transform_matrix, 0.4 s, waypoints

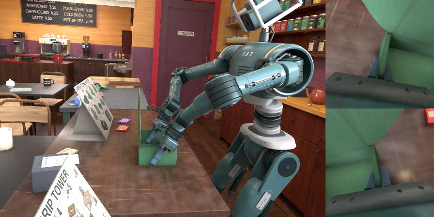R 487 -117 24, 53 -1 -85, -1 -100 0, 9. L 480 109 24, 53 0 -85, 0 -100 0, 9. Base. Camera 581 1020 462, -13 -96 -24, -99 12 6
right matrix: 0.846 -0.005 0.533 0.487 -0.002 -1.000 -0.007 -0.117 0.533 0.004 -0.846 0.024; gripper: 0.009
left matrix: 0.845 0.002 0.534 0.480 0.000 -1.000 0.003 0.109 0.534 -0.003 -0.845 0.024; gripper: 0.009
base: 0.000 0.000 0.000

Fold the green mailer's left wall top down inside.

right matrix: 0.842 -0.005 0.540 0.488 -0.001 -1.000 -0.008 -0.118 0.540 0.006 -0.842 0.021; gripper: 0.008
left matrix: 0.841 0.002 0.541 0.479 0.000 -1.000 0.004 0.108 0.541 -0.003 -0.841 0.021; gripper: 0.008
base: 0.033 -0.059 0.002
